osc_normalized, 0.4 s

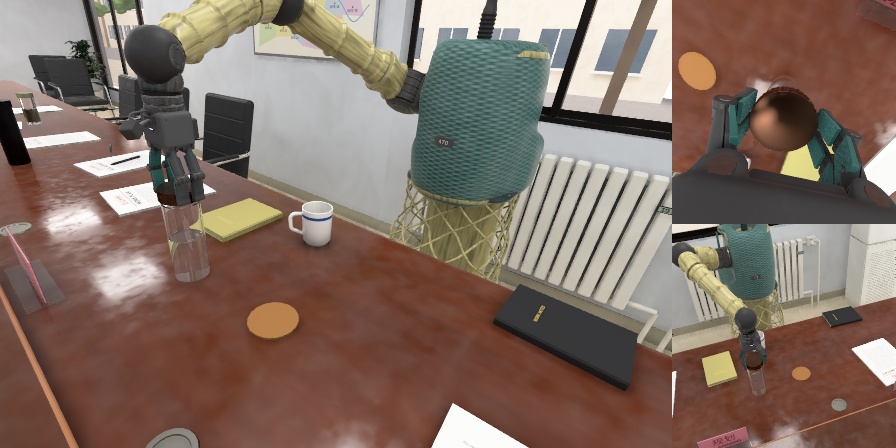R 940 -200 205, 0 0 -100, 2 -100 0, 75. Camera 1218 418 459, -69 -56 -45, -65 76 5

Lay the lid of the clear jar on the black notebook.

[0.003, -0.005, 0.081, 0.000, 0.000, 0.000, -0.08]
